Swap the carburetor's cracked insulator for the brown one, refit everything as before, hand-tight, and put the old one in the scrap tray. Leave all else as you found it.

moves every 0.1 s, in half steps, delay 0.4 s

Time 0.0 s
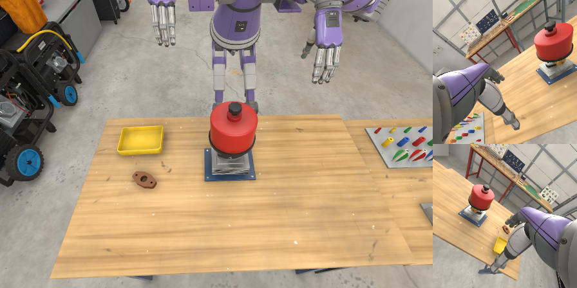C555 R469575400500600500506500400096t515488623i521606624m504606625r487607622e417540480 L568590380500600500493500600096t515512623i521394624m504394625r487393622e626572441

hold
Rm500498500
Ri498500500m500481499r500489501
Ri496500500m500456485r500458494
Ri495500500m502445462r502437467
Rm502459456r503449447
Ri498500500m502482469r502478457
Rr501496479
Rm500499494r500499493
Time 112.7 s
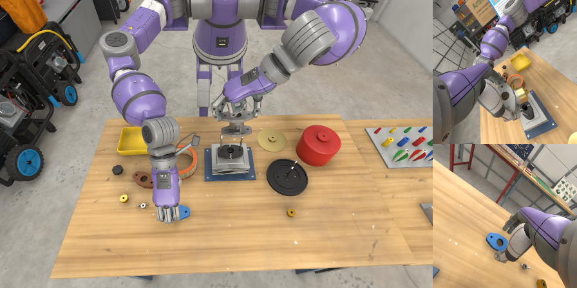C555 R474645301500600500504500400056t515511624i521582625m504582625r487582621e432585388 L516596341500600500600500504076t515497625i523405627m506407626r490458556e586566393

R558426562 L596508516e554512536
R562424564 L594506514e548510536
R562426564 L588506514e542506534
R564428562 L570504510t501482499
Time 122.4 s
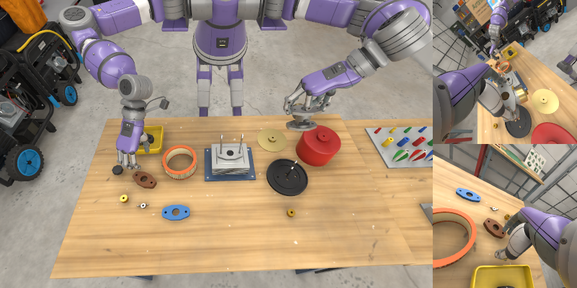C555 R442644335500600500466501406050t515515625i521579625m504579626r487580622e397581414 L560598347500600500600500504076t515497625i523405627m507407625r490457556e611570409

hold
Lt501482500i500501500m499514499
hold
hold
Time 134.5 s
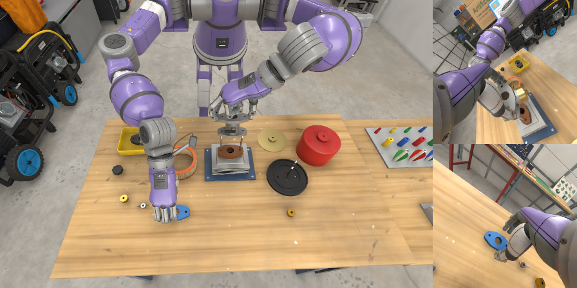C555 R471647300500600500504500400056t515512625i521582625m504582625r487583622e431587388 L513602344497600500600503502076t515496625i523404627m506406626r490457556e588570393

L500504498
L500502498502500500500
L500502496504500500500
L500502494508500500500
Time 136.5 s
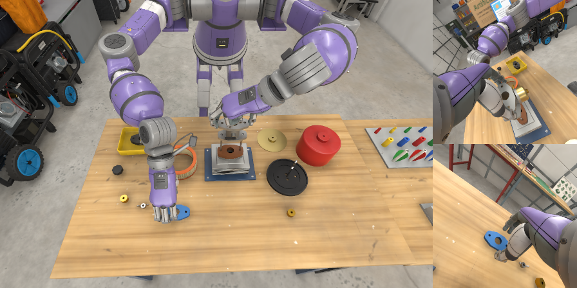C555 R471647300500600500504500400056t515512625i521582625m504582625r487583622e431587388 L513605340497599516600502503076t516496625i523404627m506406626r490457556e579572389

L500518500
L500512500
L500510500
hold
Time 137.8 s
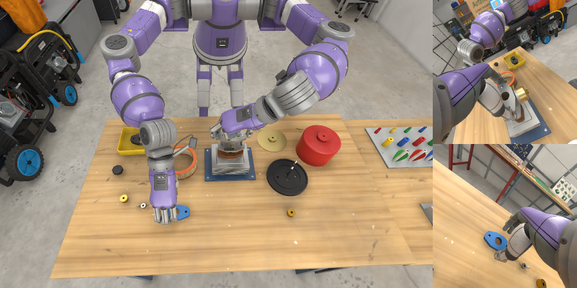C555 R471649299500600500504500400056t515512625i521582625m504582625r487583622e432587388 L513619340497598517600502503076t515497625i523405627m506407626r490457556e580578389

hold
hold
Rt500505500i500495500m500495500r501495500 L500500500t500491500m500507500
Lt500499500m500501500
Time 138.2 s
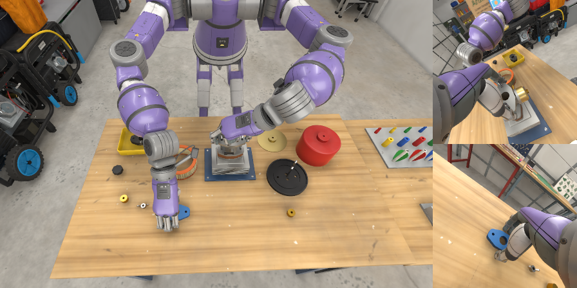C555 R472656297500600501503501400056t515512625i521582625m504582625r487583622e437591387 L513623340497598518600502503076t515497625i523405627m506407626r490457556e580580389

Ri500495500m500495500r500495500 Lt500501500i500499500m500499500
Rt500504500i500495500m500495500r500495500 Lt500501500i500498499m500498500
Rt500504500i500495500m500495500r500495500 Lt500501500m500498500
Rt500504500i500495500m500495500r500495500 Lt500502501m500497500
Rt500499500i500495500m500495500r500495500 Lt500503501m500497500
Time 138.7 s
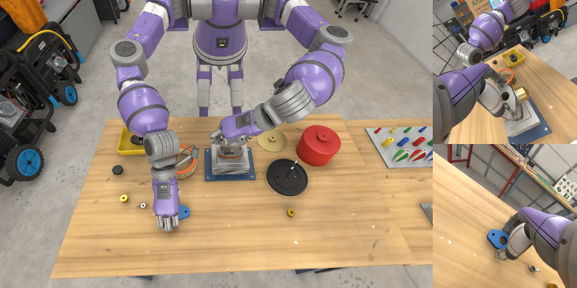C555 R472656297500600500503500400048t515515625i521578625m504578625r488579622e437591387 L513623340497598517600502503078t516498625i523405627m506407626r490457556e580581389

Rt500504500i500499500m500499500r500495500 Lt500502500i500497499
Rt500511498i500496499m500499499
Rt501518497i500494499m500498499 Li500496499
Rt501517496i500492498m500496498 L500492500
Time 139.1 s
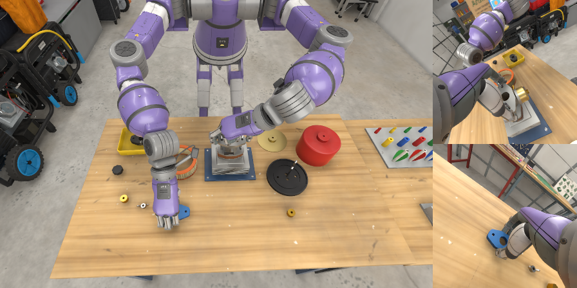C555 R472656297500600500503500400041t515518625i521574625m504574625r488573622e437591387 L513623340497598517600502503081t515500625i523405627m506404626r490457556e580580389

Rt501516496i500490498m500493498r500498500 L500476500i500496499
Rt501516497r500497499 L500456500i500497499
L500442500t500504500i501495499m500497500r500502504
Rr500497499 L500438500i501493498r500503506e494464498
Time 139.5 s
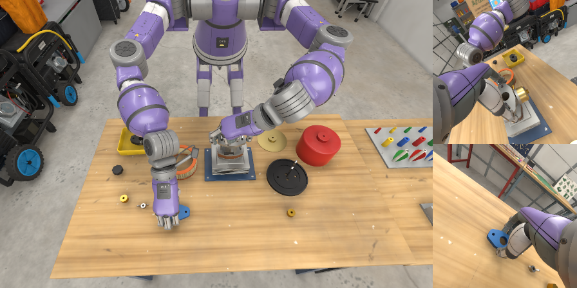C555 R472656297500600500503500400039t515520624i521573625m504574625r488569622e437591387 L513623340497598517600502503084t516502625i523404627m506402626r490457556e580580389

L500446500t500504499m500497499r500503507e494466500
L500462500i500496499r500501506
L500480500i500499500r500500504
Li500501500
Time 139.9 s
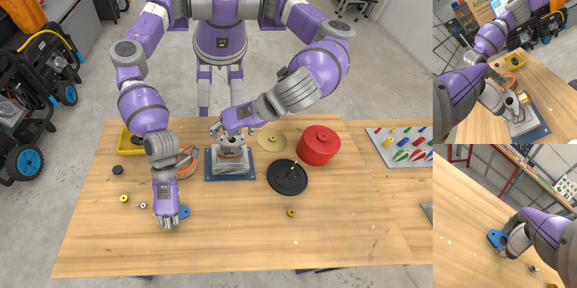C555 R472656297500600500503500400038t516520624i521573625m504573625r488568621e437591387 L513614340497598517600502503088t515505625i523402627m506401626r490458558e579577389

Lr500500501
Lr500500501
Lm500501500
Lt500502500i498498499m499515499
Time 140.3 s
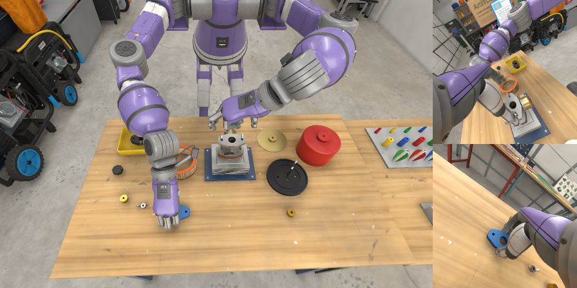C555 R472656297500600500503500400038t516520624i521573625m504573625r487567621e437591387 L513607340497598517600502503094t516507624i524398626m506399625r490460565e578572389

Lt500503500i495497499m498538486
Lt500504499i493496498m499551464
Rt499517496i499490498r500499500 Li494497499m501540453
hold
hold
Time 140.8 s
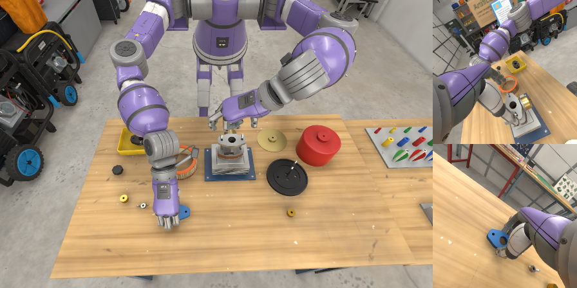C555 R472656297500600500503500400038t516520624i521573625m504573625r487567621e437591387 L513607340497598517600502503092t515508624i523399625m506403625r490460566e578572389

Lm500501495
Lm500500498
L504502500500496500500t499490501i499505501
L514504498500488500500t499484501i499510501
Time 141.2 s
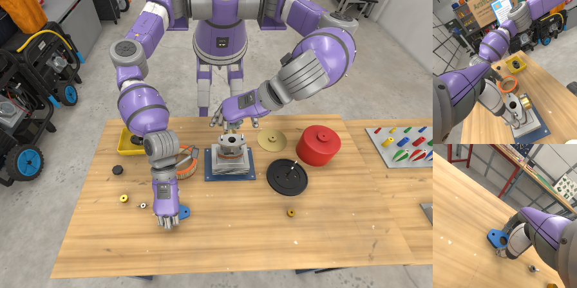C555 R472656297500600500503500400038t515520624i521573625m503573625r487568622e437591387 L513607340497598517600502503072t515512623i516394624m506456579r490460566e578572389

L524510496498478498500t500485501i500511501
R500500500 L532512494498470498500t500488500i500513500
L536514494498466496500t500488500i500513500
L540514492498462496500t500486500i500513500
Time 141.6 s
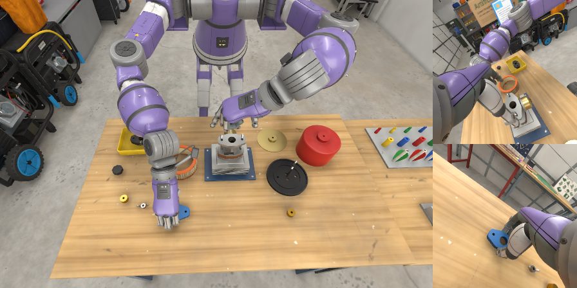C555 R472656297500600500503500400038t515520624i521573625m503573625r487568622e437591387 L513607340497598517600502505064t515506624i515398625m506457574r490460566e579572389

L538514492498462496500t500487500i500513500e548492524
L540514492498462496500t500490500i500512500e546490526
R500486502 L540514494496462496500t500492500i500512500e544492526
R502462502 L538512494496462498500t500492500i500511500e540488526
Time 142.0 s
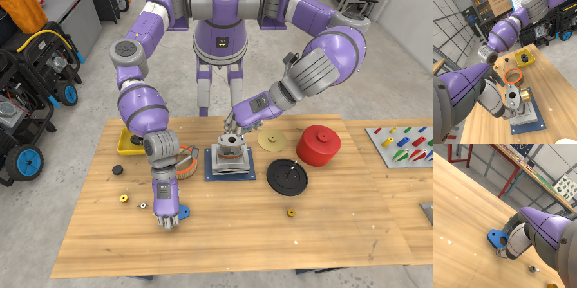C555 R472656297500600500503500400038t515520624i521573625m503573625r487568622e437591387 L520610339496599515597500526039t515489624i515415625m506457574r490460566e588573393

R510438510 L538516494498462496500t500499500i500503500e534490524
R524420526 L538514492498464496500t501493498i501508498m500500498r500500498
R540418544500498500500 L538516492498464496500t500497500i500503500m500500501r500501500
R552424556 L538514492496462496500t500497499i500503499m500500501r500501500
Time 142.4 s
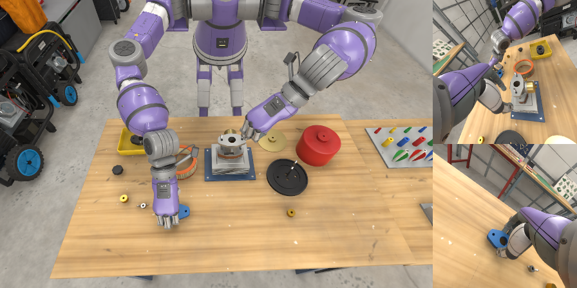C555 R472654297500600500503500400038t515520624i521573625m503573625r487568622e437591387 L528613337495599512586498551018t515476625i515430625m506457574r490460566e598571398

R560430562e486456504 L540514494496462496500t501493499i501507499m500500498r500500498
R564432566 L538514494496462496500t500501500i500499500m500499500r500499500
R562432566 L538514492498462496500t500496499i500503499m500500499r500499500
R562434566 L538516492498462496500t499503501i499496501m500500502r500500502
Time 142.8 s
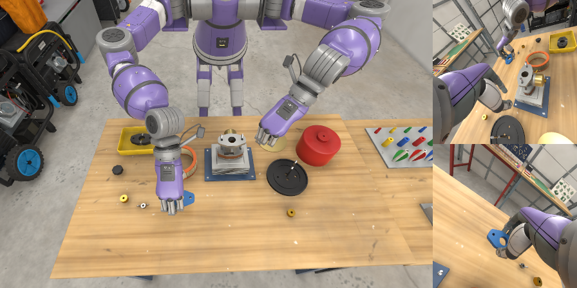C555 R478639303500600500504500400038t515520624i521573625m503573625r487568622e432583388 L536616335494599509570497572010t515471624i516436625m506457574r490460565e604570403

R562436566502498500500 L538514492498462496500t500497500i500502500m500500501r500500501e510490512
R566434568 L540516494498462496500t501492498i501507498m500500497r500500497
R564434566e524456496 L538514494498462496500t500502501i499498501m500500501r500500501e506496508
R562434564e528456496 L536514492498462496500m500500501r500500501e504496506
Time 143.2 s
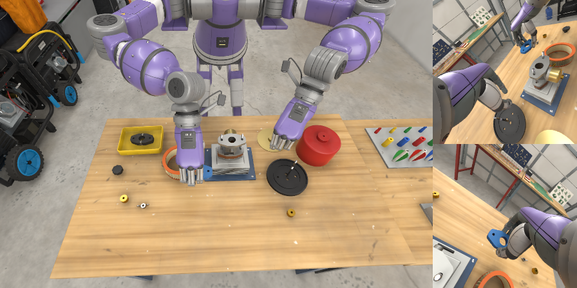C555 R490625316500600499504499400038t515520624i521573625m503573625r487568622e429575389 L544619334495600505548497588006t515468623i516439624m506456573r490460565e608568407

R558454562e530466496 L536514492496462496500i499494502
R552490554e528484494 L536512492496464496500
R536526538 L532516494498470496500t500501500
R518538518 L524510494500476496500
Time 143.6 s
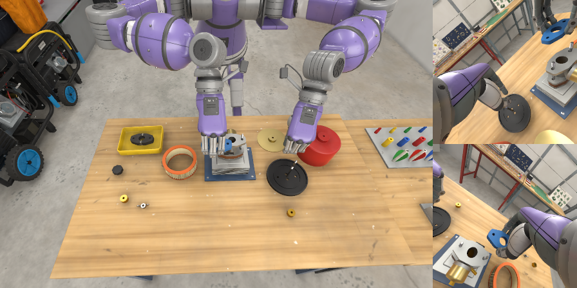C555 R502613328500600500505500400038t515520624i521573625m503573625r487568622e432567388 L551622332496600503526498597000t516464623i516442624m506457572r490460564e611567409

R504532504502498500500 L514506498500486498500
hold
hold
hold
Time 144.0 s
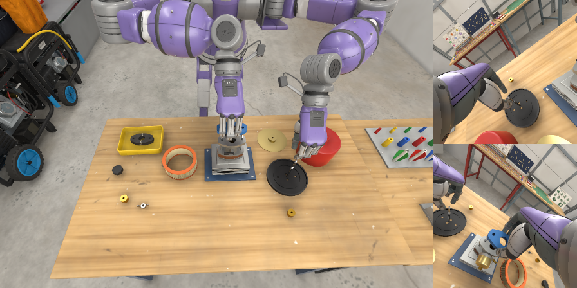C555 R512609340500600500505500400038t515520624i521573625m503573625r487568622e438563387 L558624331498600500501500600009t515470625i515436626m506457574r490460566e611567410

R500500498500500498500
R500502496498500496500
R500506496
R500510498
R500512500
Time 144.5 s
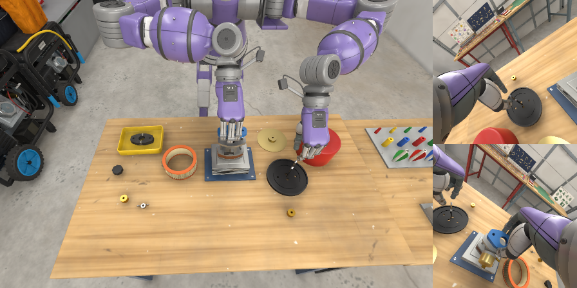C555 R512613340500600501505501400038t515520624i521573625m503573625r487568622e438565386 L560625330499600500494500600009t515471625i515436626m506457574r490460566e611567409

R500510500
R500506500
hold
hold
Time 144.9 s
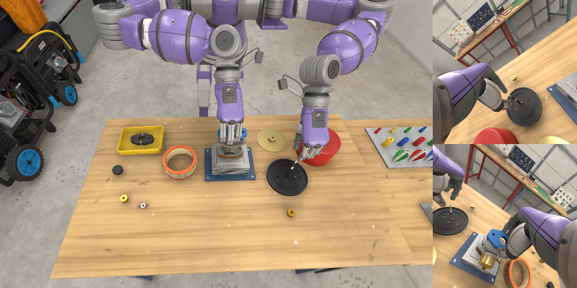C555 R513614339502600500505500400038t515520624i521573625m503573625r487568622e437566386 L560625330499600500494500600009t515471625i515436626m506457574r490460566e611567409

R500512500 L502518488500498498500
R500524500 L502538478
R500526500 L502554482500498498500
R502518500 L502558492
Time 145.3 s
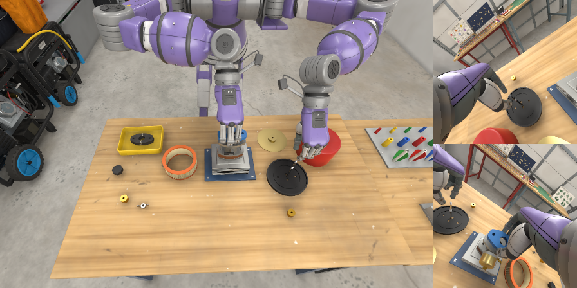C555 R513616339502600500505500400038t515520624i521573625m503573625r487568622e437567386 L560625330499600500494500600009t515471625i515436626m506457574r490460566e611567409

L500552500
L500540500e496510496
R500502500 L500522500e498502498
L500508500
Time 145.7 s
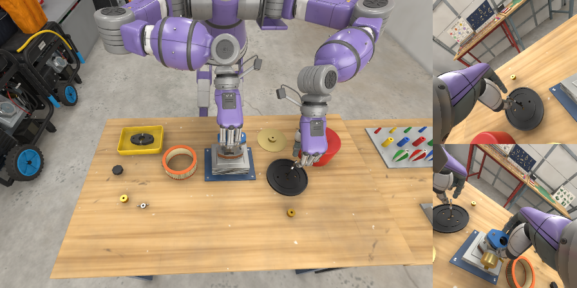C555 R513619339502600500505500400038t515520624i521573625m503573625r487568622e437569386 L560632327500600500493500600010t515471625i515436626m506457574r490460566e609570407

hold
hold
hold
hold
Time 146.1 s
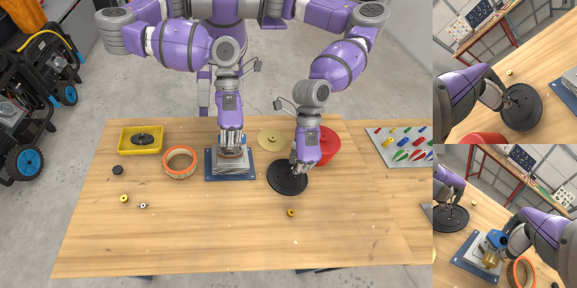C555 R513620339502600500505500400038t515520624i520572625m503573625r487568622e437569386 L560640327501600500493500600010t515471625i515436626m506457574r490460566e608573406

Rt500508499i500495499m500497500 Lt500494500i500505500
Rt500499500i500499500m500499500r500499500
Ri500501500m500501500r500501500 Li501506500
Rt500499500i500502500m500502500r500502500 Lt500495500i501506500
Rt500499500i500503500m500503500r500503500 Lt500495500i501506500
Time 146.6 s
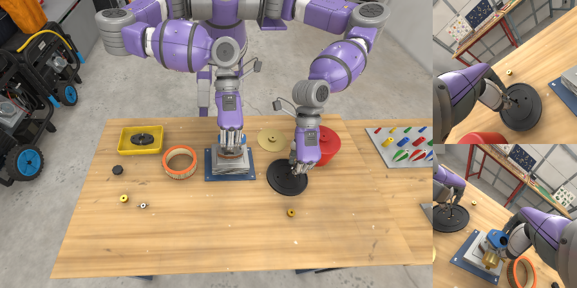C555 R513620340502600500506500400038t515519624i520572625m503573625r487568622e437570386 L560640327501600500493500600009t515470625i515436626m506457574r490460566e608573406

Rt500498500i500503500m500503500r500504500 Lt500495500i501506500
Rt500493500i500507500m500507500r500512500 Lt500499499
Rt500494500r500512500 Lt501495498i501506498m500500499r500500499
Rt500496500 Lt501494498i501507497m500500497r500500497
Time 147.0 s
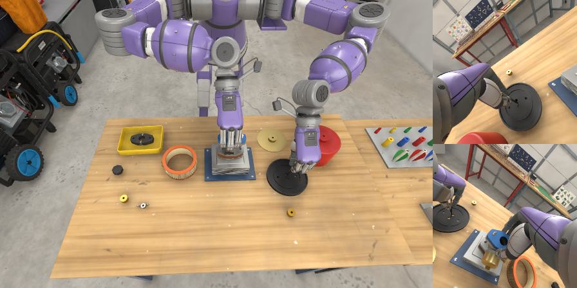C555 R513620340502600500505500400042t515517624i521574625m503574625r487569622e437570386 L560640327501600500493500600000t515464625i516442626m506457574r490460566e608573406

Rt500499500m501502500 Lt501491498i501507498
Lm500500497r500500497
Lm500500497r500500497
R500490500 Li500508497m500500497
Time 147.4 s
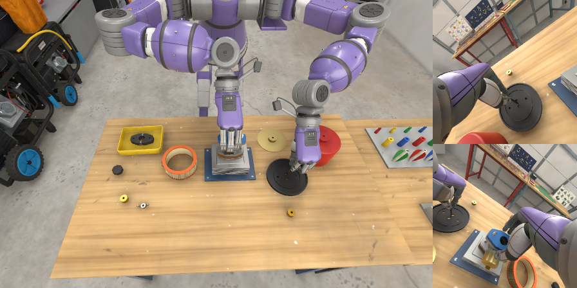C555 R513621340502600500505500400055t515511624i521581625m503581625r487581622e437570386 L560640327501600500493500600000t515463625i517446626m506456574r490460566e608573406

R500472500
R500456500e500472502 Li501507497m500500497r500499498
R500450500e504468504
R500460500
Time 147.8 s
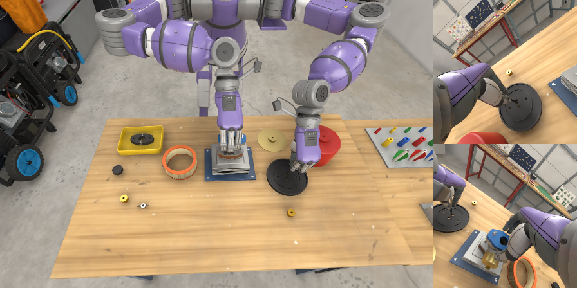C555 R513620340502600500505500400056t515511624i521582625m504582625r487583622e437570386 L560640327501600500493500600000t515462625i517446626m506456570r490460561e608573406

R500482500
R500494500
hold
hold
